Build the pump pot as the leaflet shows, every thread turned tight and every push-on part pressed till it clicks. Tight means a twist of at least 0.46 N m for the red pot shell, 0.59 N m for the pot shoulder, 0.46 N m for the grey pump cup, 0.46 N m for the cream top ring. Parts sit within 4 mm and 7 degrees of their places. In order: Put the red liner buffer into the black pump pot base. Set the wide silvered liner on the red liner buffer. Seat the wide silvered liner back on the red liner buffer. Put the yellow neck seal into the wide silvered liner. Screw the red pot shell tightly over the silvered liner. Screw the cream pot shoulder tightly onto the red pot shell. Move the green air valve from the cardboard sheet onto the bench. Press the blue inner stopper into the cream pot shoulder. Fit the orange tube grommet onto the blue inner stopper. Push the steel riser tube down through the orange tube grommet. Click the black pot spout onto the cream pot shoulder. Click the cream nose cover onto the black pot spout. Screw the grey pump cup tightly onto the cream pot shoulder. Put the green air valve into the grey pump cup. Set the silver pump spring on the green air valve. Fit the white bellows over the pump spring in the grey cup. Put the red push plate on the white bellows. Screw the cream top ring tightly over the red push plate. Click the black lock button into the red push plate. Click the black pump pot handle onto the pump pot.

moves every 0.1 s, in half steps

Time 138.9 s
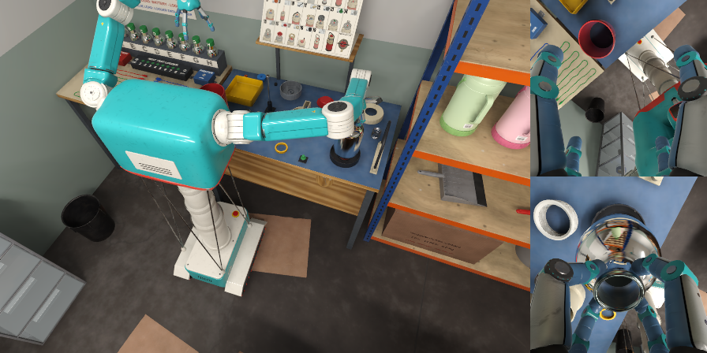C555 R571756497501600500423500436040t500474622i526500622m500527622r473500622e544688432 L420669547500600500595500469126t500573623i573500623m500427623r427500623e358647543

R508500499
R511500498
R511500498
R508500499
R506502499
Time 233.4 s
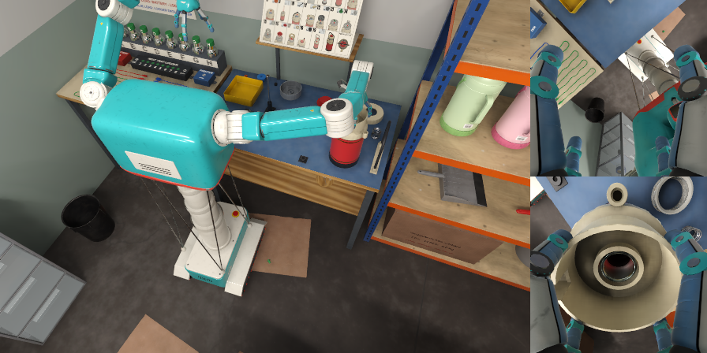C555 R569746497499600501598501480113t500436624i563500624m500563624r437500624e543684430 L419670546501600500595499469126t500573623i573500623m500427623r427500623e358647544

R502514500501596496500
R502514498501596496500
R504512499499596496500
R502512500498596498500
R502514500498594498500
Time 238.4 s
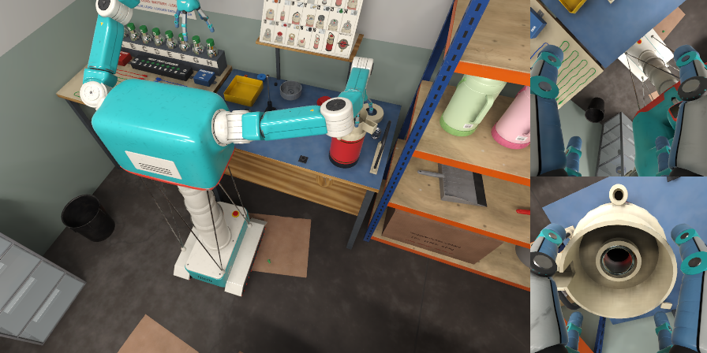C555 R569742497500600500496500600126t500430623i570500623m500570623r430500623e542684430 L419670546500600500595500469126t500573623i573500623m500427623r427500623e358647544

R504482499500450500500
R504490499500424502500
R502498498498406502500
R502504498498400502500
R502504498500398502500
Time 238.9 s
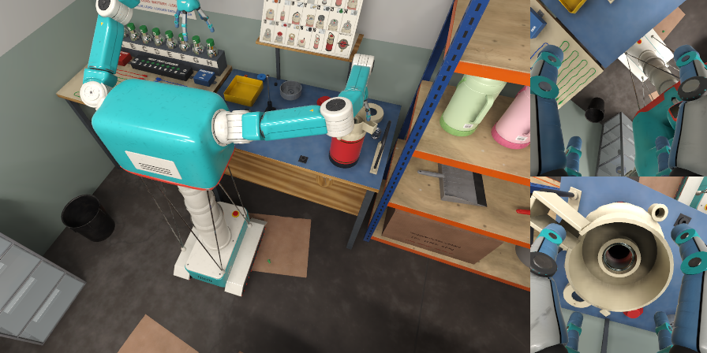C555 R570740497500600500426500568126t500430623i570500623m500570623r430500623e542683429 L419670546500600500595499469126t500573623i573500623m500427623r427500623e358647544

R502502498500398502500
R502502498498398500500
R504504499498400500500
R504502499500398502500
R502502498500398502500
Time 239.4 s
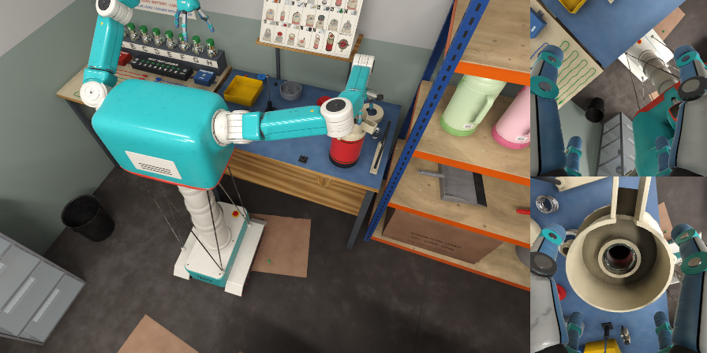C555 R570740497500600500402500478126t500430623i570500623m500570623r430500623e542684429 L419670546500600500595499469126t500573623i573500623m500427623r427500623e358647544

R502502498498398500500
R502502498498398500500
R502502498500398502500
R502502498500398502500
R504504499498402502500
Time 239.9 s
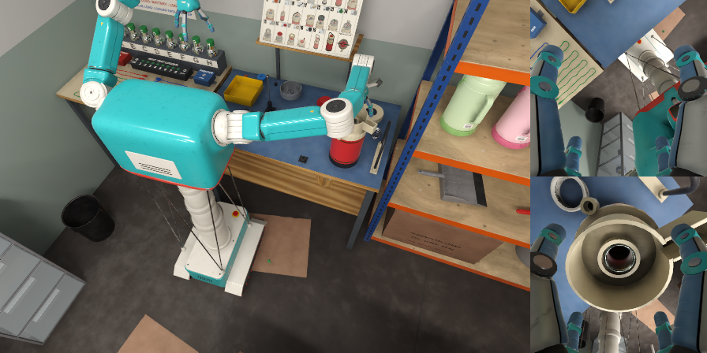C555 R570740497500600500461500408126t500430623i570500623m500570623r430500623e542684429 L419670546500600500595500469126t500573623i573500623m500427623r427500623e358647544

R502512498498416502500
R502522498500434500500
R502534498500462500500
R504540499t500504500i496500500m500496500r505500500
R502528498t500505500i495500500m500495500
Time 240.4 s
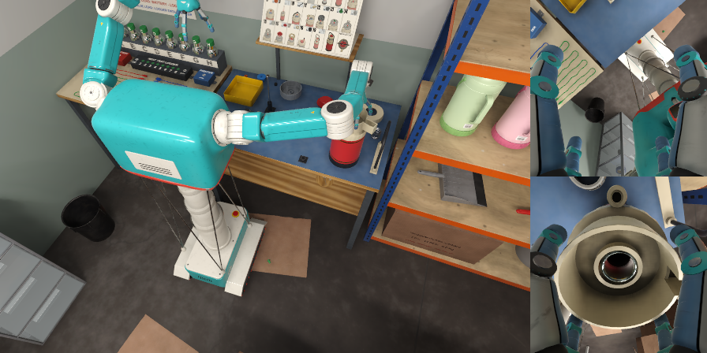C555 R570747497500600500500500400123t500432623i568500623m500568623r433500623e543686429 L419670546501600500595499469126t500573623i573500623m500427623r427500623e358647544

R502512498t500505500i495500500m500495500r505500500
Rt500503500i496500500m500498500r505500500
Rt500503500i498500500m500501500r501500500
Rt500504501i490500502m500490502r510500502
Rt500518503i469500502m500468502r531500502
Rt500532501i450500496m500449496r551500496
Rt500537499i445500492m500445492r556500492
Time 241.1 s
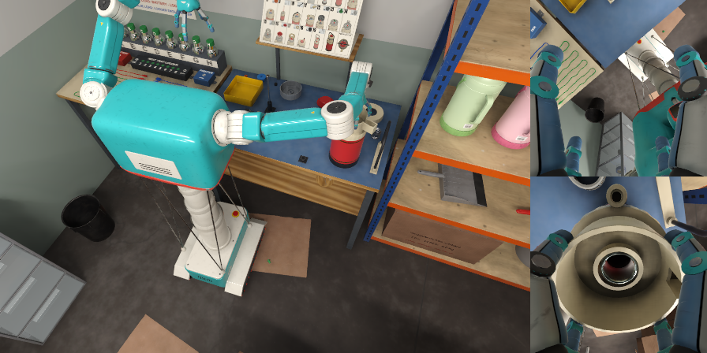C555 R569747496500600500500500400113t500437624i563500624m500564624r437500623e543686429 L419670546500600500595499469126t500573623i573500623m500427623r427500623e358647544

hold
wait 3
R504506499500508500500
R504510499500520500500
R502516498500536500500
R504522499502548500500
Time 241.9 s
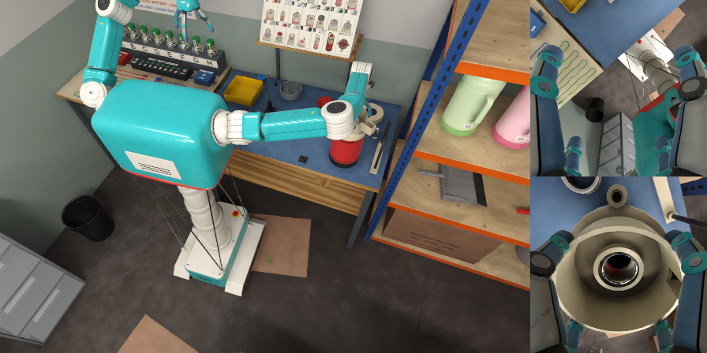C555 R569747497500600500486500401113t500437624i563500624m500564624r437500623e543686430 L419669546501600500595499469126t500573623i573500623m500427623r427500623e358647544

R504526499502554500500
R502530498500556500500
R504532501500556502500
R504532501500556502500
R502534498500556500500
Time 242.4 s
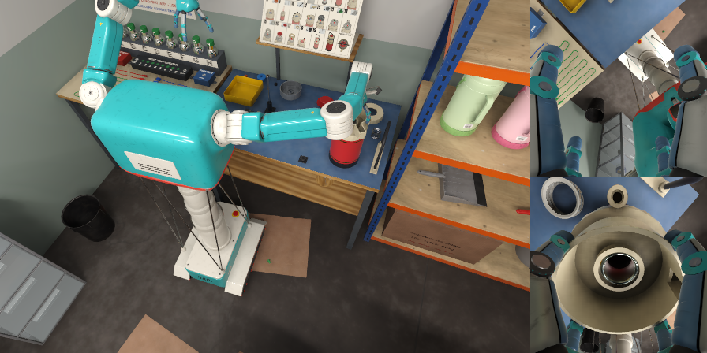C555 R570748497500600500439500421113t500437624i563500624m500564623r437500623e543687430 L419669546501600500595499469126t500573623i573500623m500427623r427500623e358647544

R502534498502556500500
R502534500502558500500
R504536501500558500500
R504536501500556500500
R502534500502556500500
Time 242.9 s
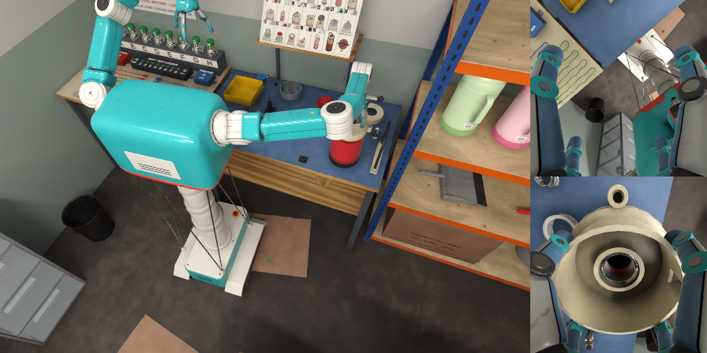C555 R570748496500600500408500462113t500437624i563500623m500564623r437500623e543687430 L419669545501600500595499469126t500573623i573500623m500427623r427500623e358647544

R502536500502556500500
R502536500500556498500
R502536500500556498500
R504534501502558500500
R504536501500558500500
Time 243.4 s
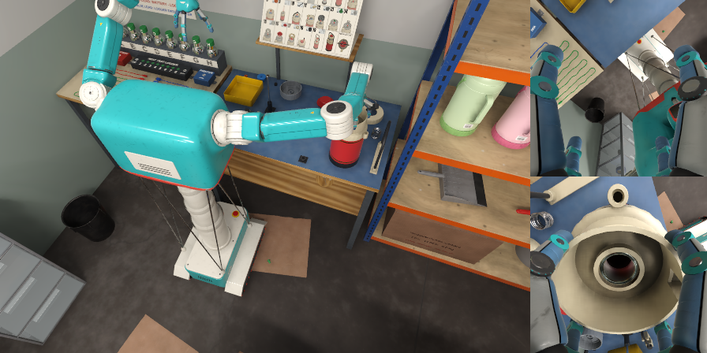C555 R570748496499600500401499513113t500437624i563500623m500564623r437500623e543687430 L419669545501600500595499469126t500573623i573500623m500427623r427500623e358647544

R502536500500556498500
R502534500500556498500
R504536501500556498500
R504536501500556498500
R504534501500558498500
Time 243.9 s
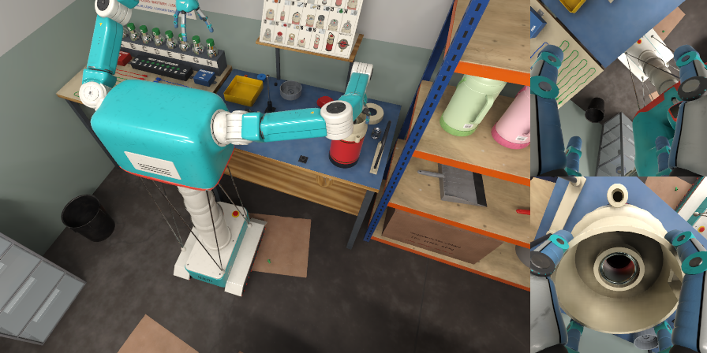C555 R569748496499600500420499560113t500437624i563500623m500563623r437500623e543687430 L419669545501600500595499469126t500573623i573500623m500427623r427500623e358647544

R504536501500558498500
R504536501500560498500
R504536501500554498500
R508506501500480500500 L510502502
R511506498
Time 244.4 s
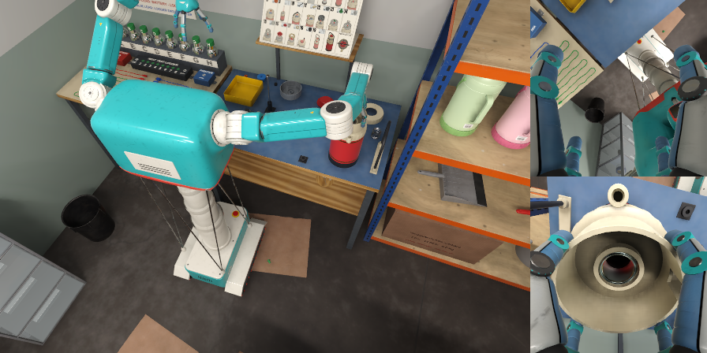C555 R569748497498600500438498579113t500437624i563500624m500564623r437500623e543687430 L419670546501600500595499469126t500573623i573500623m500427623r427500623e358647544

hold
hold
hold
R505504497500500500500
hold
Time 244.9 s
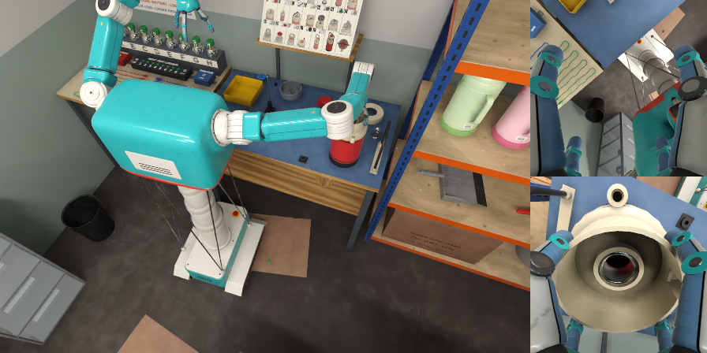C555 R570748497497600501434498575113t500437624i563500624m500564623r437500623e543687430 L419670546501600500595499469126t500573623i573500623m500427623r427500623e358647544

hold
hold
R503502496500500500500
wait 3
Rt500532500i450500494m500450494r550500494
Rt500515502i477500502m500477502r523500502
Rt500499500i501500500m500501500r499500500
Rt500498500i502500500m500502500r498500500
Rt500497500i503500500m500502500r498500500
Rt500497500i503500500m500503500r497500500
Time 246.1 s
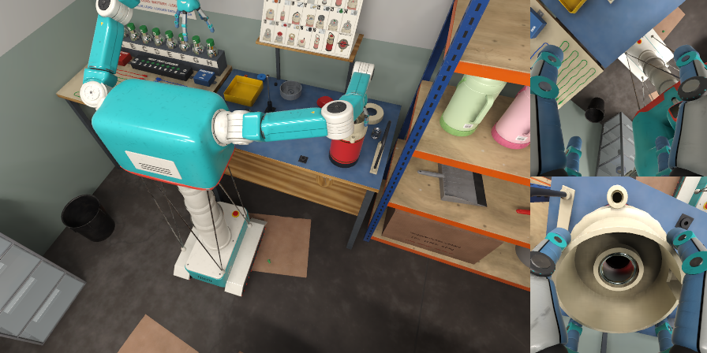C555 R570748496498600500434498575120t500434624i566500623m500567623r433500623e543686430 L419670546500600500595499469126t500573623i573500623m500427623r427500623e358647544

Rt500493499i506500500m500506500r494500500
hold
Rm500502500
Rt500499500i501500500
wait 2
R504482501500500498500 L483518505500494500500t500494500i494500500m500506500r506500500e438498517
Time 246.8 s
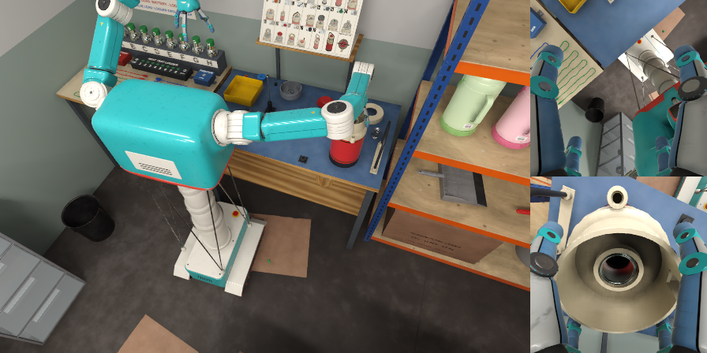C555 R570748496498600500434498575126t500427623i572500623m500572623r427500623e543686430 L419670546500600500595499469126t500573623i573500623m500427623r427500623e358647544

R502462500500498498500t500505500i496500500m500495500r505500500 L461538513500486500500t500488500i488500500m500512500r512500500e407494522
R481458505500484498500t500513500i488500500m500488500r513500500 L437558523500476500500t500488500i488500500m500512500r512500500e385506530
R455466510500468500500t500512500m500488500r512500500 L424572527500468500500t500491500i489500500m500511500r511500500
R426478517500458500500t500510500i489500500m500489500r511500500 L417580530498462502500t500494500i489500500m500511500r511500500
R402486525500454500500t500506500i489500500m500488500r511500500 L415580531498460502500t500495500i489500500m500511500r511500500
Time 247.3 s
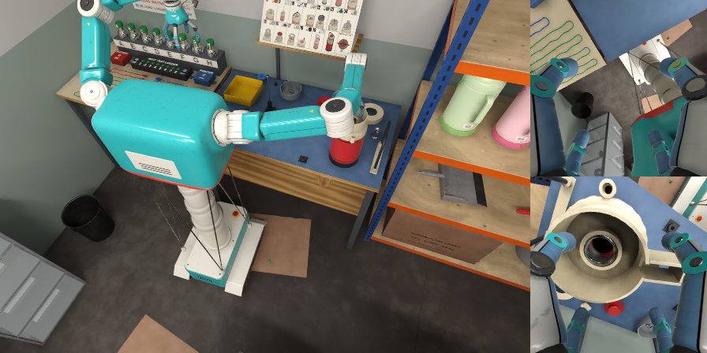C555 R560738499499600501420499560105t500441623i560500623m500559623r441500623e542682428 L402686552500600500600500492100t500558624i556500624m500444624r444500624e336649550

R389492529500448500500t500505500i489500500m500488500r512500500 L413580529500462500500t500495500i489500500m500511500r511500500
R387498530500440500500t500505500i489500500m500488500r511500500 L413580529500464500500t500494500i489500500m500511500r511500500
R388512533500428500500t500506500i489500500m500488500r512500500 L415580529500464502500t500493500i489500500m500511500r511500500
R390526533498422500500t500507500i489500500m500488500r512500500 L417580530500462502500t500492500i495500500m500505500r505500500e387540482
R391538527498428500500t500508500i489500500m500488500r512500500 L420578528500464502500t500491500i495500500m500505500r505500500
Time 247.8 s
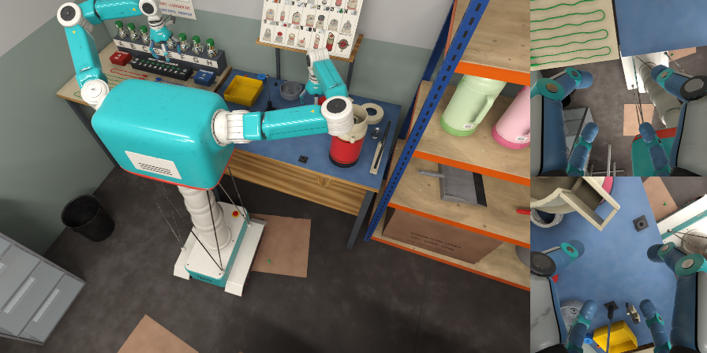C555 R529739508500600500400500502078t500450623i544500624m500541623r458500623e544687434 L378708562501600500596500528076t500548624i541500624m500459624r459500624e310659551

R391546519500442502500t500509500i488500500m500488500r512500500 L426570525500470502500t500491500
R396550512500456502500t500509500i489500500m500495500r505500500 L441556520500478500500t500498500i492500499m500508499r508500499
R407548509500468500500t500512500i494500500m500495500r505500500 L461538513502488500500t500489498i480500495m500520495r520500495
R428538505500478500500t500512500i495500500r504500500 L480520507502494502500t500498500i501500500m500499500r499500500
R451526503502488502500t500504499i493500498m500492498r508500498 Lt500499500
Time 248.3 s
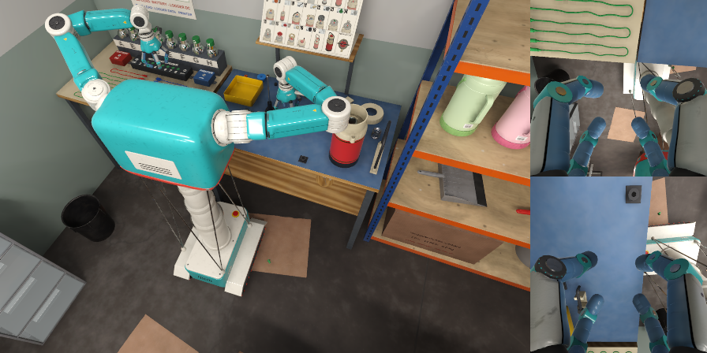C555 R502750512501600500407501464052t500466624i531500624m500531623r468500623e545701449 L364721567500600500589500545051t500536623i528500621m500472621r472500621e297666548

R476516500t500512496i479500492m500479492r522500492 L504500499500500500500
R494508499t500504499i496500499m500496499r504500499
Rt500512497i489500496m500489496r511500496
Rt500498502i511500504m500511504r489500504
hold
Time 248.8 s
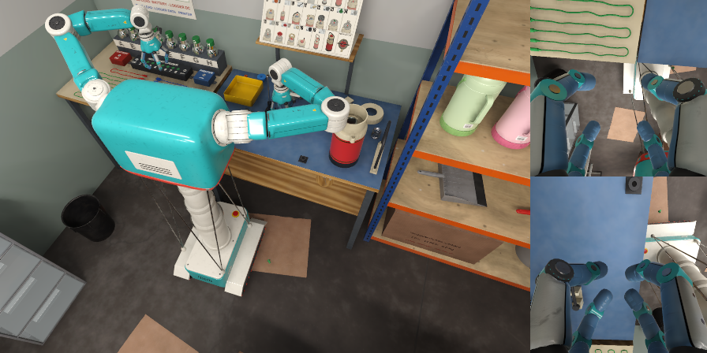C555 R498752512500600500408500462029t500476621i519500620m500518620r481500620e545703452 L364721567500600500589500545064t500539623i539500623m500461623r461500623e297666548

hold
Ri505500501 L505502497
L506504499
hold
hold
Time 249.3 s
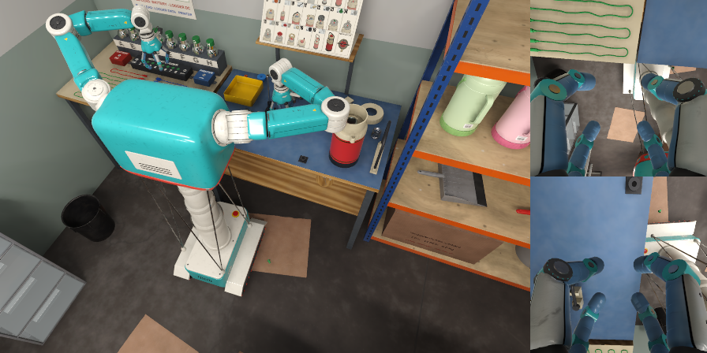C555 R498752512500600500408500462044t500471623i529500623m500529623r471500623e545703451 L364721567500600500589500545064t500539623i539500623m500461623r461500623e298666548

L503500496
hold
B498500500
L502500498 B490500500
B478500500
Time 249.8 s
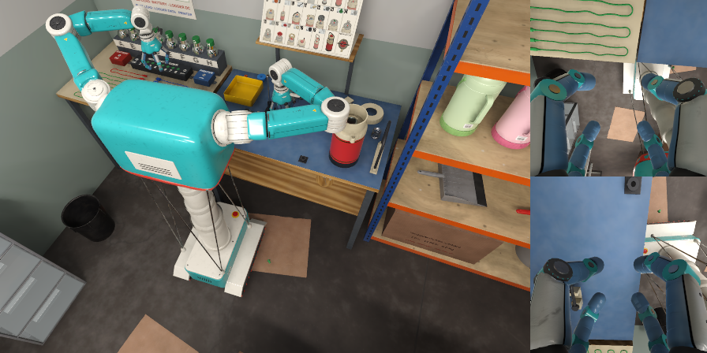C555 R498752511500600500408500462044t500471623i529500623m500529623r471500623e544703450 L364722566500600500589500545064t500539623i539500623m500461623r461500623e297666546

B467500500
B457500500
B449500500
B442500500
B437500500
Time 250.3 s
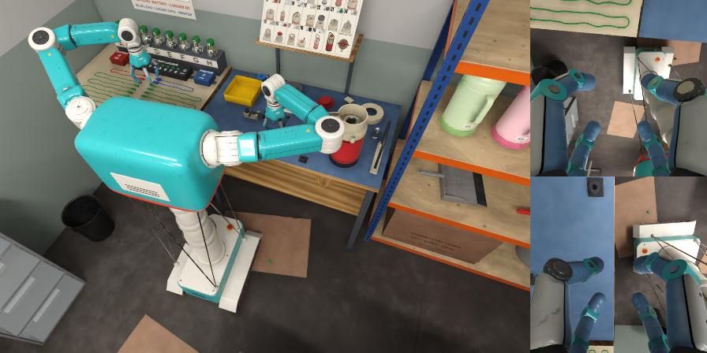C555 R490752487500600500408500462044t500471623i529500623m500529623r471500623e536703427 L356721542500600500589500545064t500539623i539500623m500461623r461500623e289666523

B436500500
B437500500
B440500500
B445500500
B453500500
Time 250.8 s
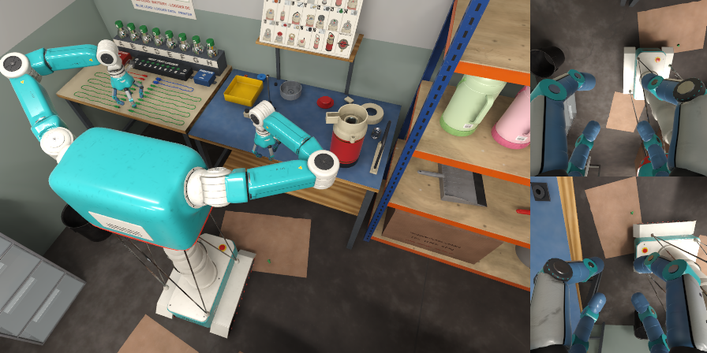C555 R479752456500600500408500462044t500471623i529500623m500529623r471500623e525704400 L344722510500600500589500545064t500539623i539500623m500461623r461500623e277667491

B464500500
B475500500
B487500500
hold
hold
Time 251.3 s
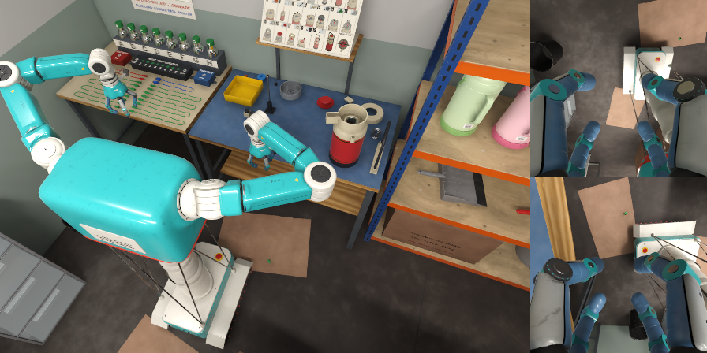C555 R476752445500600500408500462044t500471623i529500623m500529623r471500623e522704388 L342722500500600500589500545064t500539623i539500623m500461623r461500623e272667479

hold
hold
hold
hold
R499524496500502500500t500502500i498500500m500498500r502500500 L501522496
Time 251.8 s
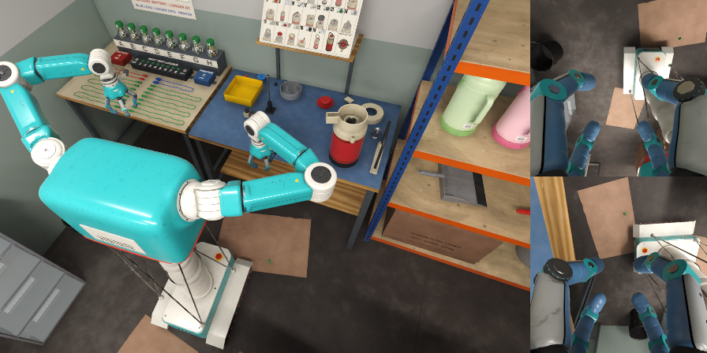C555 R477752445500600500408500462044t500471623i529500623m500529623r471500623e522704388 L342722500500600500589500545064t500539623i539500623m500461623r461500623e272667479

R497556495500504500500t500504499i494500498m500495498r506500498 L498552498
R494586497500508500500t500513495i480500492m500481492r519500492 L498580498
R497604495500512500500t500503499i495500499m500496499r504500499 L500596498
R495614493502512500500t500510497i486500495m500486495r514500495 L498602498
R495618493502514500500t500495503i507500504m500507504r493500504 L498596498e509538518
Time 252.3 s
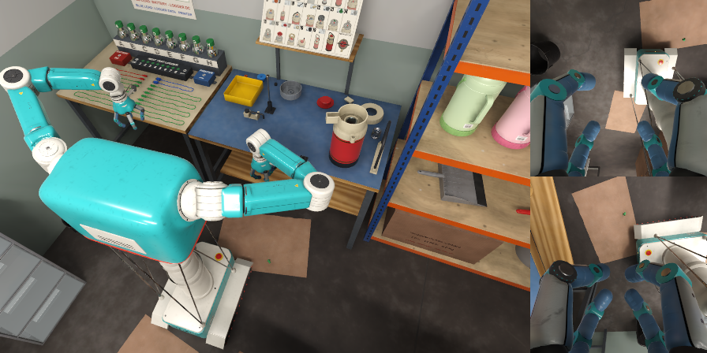C555 R476777444500600500405500470025t500480621i517500620m500518620r482500620e521716387 L342744500500600500589500545064t500539623i539500623m500461623r461500623e273676483

R496620491500514500500i508500503 L499576496
R496620491500514500500 L501552496
R495620493502514500500 L500526498
R495620493502514498500
R495620493500514498500e470562499
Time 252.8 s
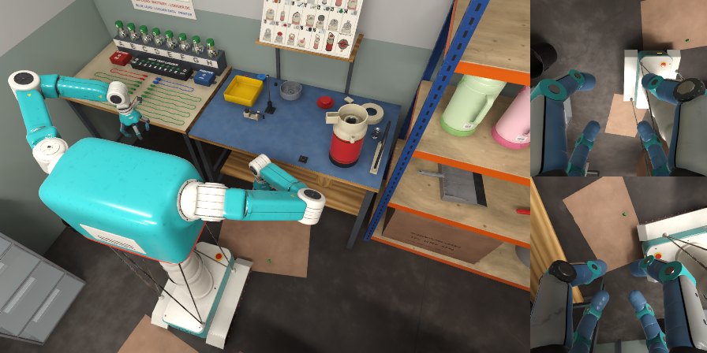C555 R474811442500600500401500483036t500475623i525500623m500524623r476500623e514735385 L342757500500600500589500545064t500539623i539500623m500461623r461500623e274681486

R495620493500512500500m500501500e467560502
R495620493502512500500e461562501
R495618493502514500500
R495618493500516500500 L498498498
R495618493500514500500
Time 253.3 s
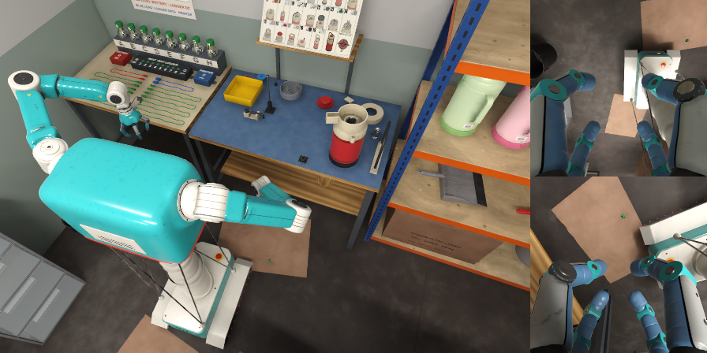C555 R473844440500600499400499496036t500475623i525500623m500525623r476500623e503752386 L342756500500600500589500545064t500539623i539500623m500461623r461500623e274681486

R495614493502512498500
R497604493502510498500
R497582493500508500500
R499554496
R500526498
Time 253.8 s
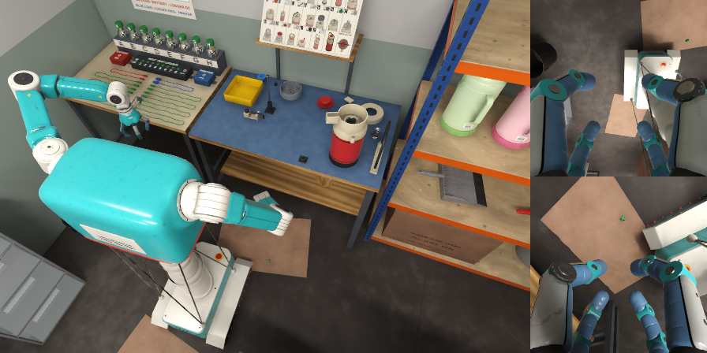C555 R472870439500600500400500504037t500475623i525500623m500525623r476500623e488764390 L342757500500600500589500545064t500539623i539500623m500461623r461500623e274681486

R500506500
R500498500
hold
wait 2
R498496500 L498496498
R498494500 L496494497
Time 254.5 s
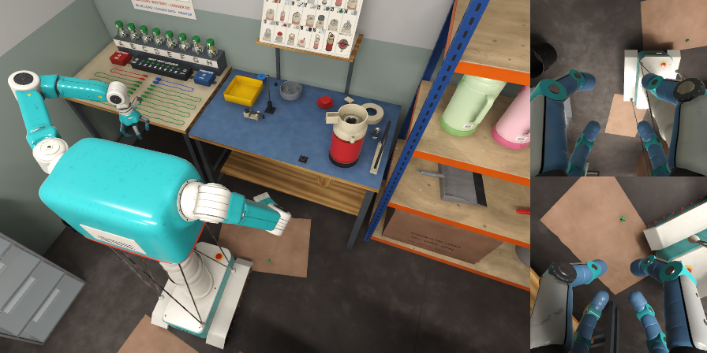C555 R472871439500600500400500504037t500475623i525500623m500525623r476500623e487765390 L342757500500600500589500545064t500539623i539500623m500461623r461500623e274681486

R498494500
hold
hold
hold
R500498498 L500500500
R500504498e502506500 L500504500e498510500
